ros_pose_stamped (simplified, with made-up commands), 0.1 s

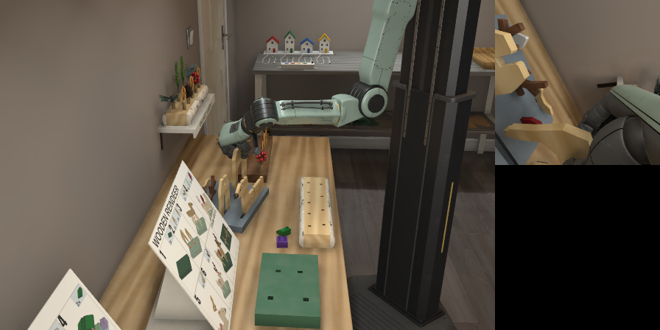R 478 -259 165, -47 -40 -79, 65 -76 0, 7, tips 20 41 149, 28 68 150, 5 68 150, -17 66 146. Base. Camera 1293 1110 834, -48 -78 -41, -85 53 -2
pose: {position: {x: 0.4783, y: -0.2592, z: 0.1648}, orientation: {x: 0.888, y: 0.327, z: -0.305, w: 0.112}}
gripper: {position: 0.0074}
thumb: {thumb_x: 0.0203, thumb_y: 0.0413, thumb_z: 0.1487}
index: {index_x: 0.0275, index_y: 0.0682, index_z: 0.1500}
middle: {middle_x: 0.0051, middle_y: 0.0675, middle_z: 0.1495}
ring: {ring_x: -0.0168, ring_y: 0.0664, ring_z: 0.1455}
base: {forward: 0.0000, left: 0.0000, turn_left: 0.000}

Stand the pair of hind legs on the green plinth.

pose: {position: {x: 0.4805, y: -0.2503, z: 0.2086}, orientation: {x: 0.869, y: 0.379, z: -0.294, w: 0.124}}
gripper: {position: 0.0000}
thumb: {thumb_x: 0.0207, thumb_y: 0.0528, thumb_z: 0.1453}
index: {index_x: 0.0272, index_y: 0.0618, index_z: 0.1478}
middle: {middle_x: 0.0053, middle_y: 0.0657, middle_z: 0.1486}
ring: {ring_x: -0.0164, ring_y: 0.0650, ring_z: 0.1449}
base: {forward: 0.0001, left: 0.0000, turn_left: 0.000}
